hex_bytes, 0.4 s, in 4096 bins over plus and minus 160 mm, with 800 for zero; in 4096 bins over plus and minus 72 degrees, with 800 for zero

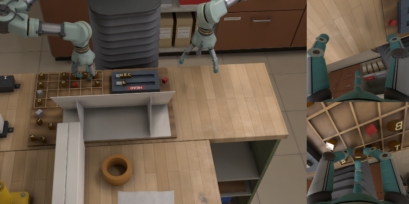R -255 1331 1197, 0 100 0, -71 0 71, 30, tips 0 -23 147, 20 12 147, -20 12 146. L 225 1224 1195, 0 100 0, -98 0 -19, 142, tips 0 82 147, 71 -41 147, -71 -41 147. Base. Camera 2214, 2 78 62, 100 -2 0

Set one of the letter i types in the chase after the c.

7FE8028047FE7FC7FEDAC80083D8017C57DC7F98317D97FF800800800800800800000800800800800800800800800800800800800
